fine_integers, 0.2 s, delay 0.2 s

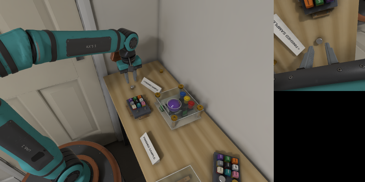R 532 98 63, 1 0 -100, -98 21 -1, 30. Camera 212 -483 632, 36 61 -70, 82 -57 -7
53236,9769,6340,-19678,24405,-43,2995

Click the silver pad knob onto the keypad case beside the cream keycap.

53170,9674,2297,-19680,24401,-36,2995
